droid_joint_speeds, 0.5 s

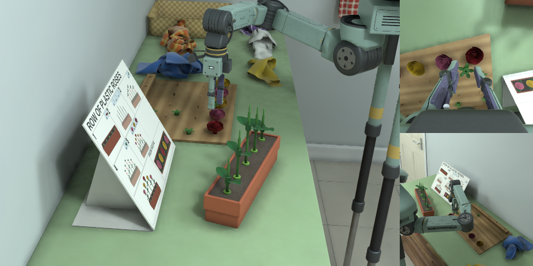R joints 48 97 -78 116 -79 98 84, 652 78 108, 1 0 -100, 25 97 0, 34. Torso joints 610. Base. Camera 603 1711 806, 5 -89 -44, -100 -7 3

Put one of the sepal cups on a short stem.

[-0.27, 0.29, 0.18, 0.17, 0.37, -0.04, 0.05, 0.99, -0.002, 0.000, 0.000, 0.000]
